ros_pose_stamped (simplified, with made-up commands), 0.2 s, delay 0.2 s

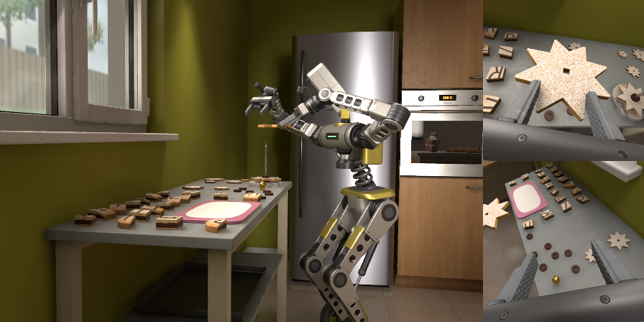R 447 -164 1185, 63 56 -54, 66 -75 0, 72. L 435 172 1124, 65 -55 -53, -65 -76 0, 61. Base. Camera 1254 1985 1072, -33 -94 -5, -95 33 1
right_pose: {position: {x: 0.4465, y: -0.1644, z: 1.1852}, orientation: {x: -0.821, y: -0.311, z: -0.448, w: 0.169}}
right_gripper: {position: 0.0724}
left_pose: {position: {x: 0.4350, y: 0.1721, z: 1.1242}, orientation: {x: 0.822, y: -0.302, z: 0.454, w: 0.165}}
left_gripper: {position: 0.0605}
base: {forward: 0.0000, left: 0.0000, turn_left: 0.000}

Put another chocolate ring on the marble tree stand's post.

right_pose: {position: {x: 0.4720, y: -0.1443, z: 1.0897}, orientation: {x: -0.810, y: -0.361, z: -0.422, w: 0.187}}
right_gripper: {position: 0.0664}
left_pose: {position: {x: 0.4351, y: 0.1721, z: 1.1243}, orientation: {x: 0.822, y: -0.302, z: 0.455, w: 0.165}}
left_gripper: {position: 0.0582}
